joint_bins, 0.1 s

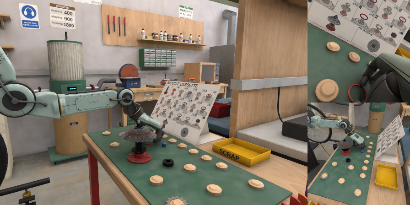R joints -16 16 77 -3 -56 13, 670 185 1, -1 9 -100, 100 9 0, 21, tips 22 29 129, 23 83 131, 8 54 76, -13 52 68. Torso joints 780. Base. Camera 456 -625 340, 27 95 -18, 96 -28 0

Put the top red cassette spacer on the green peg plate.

128 128 128 128 128 128 37 128 128 128 128 128 128 128 127 130 128 128 129 128 128 128 128
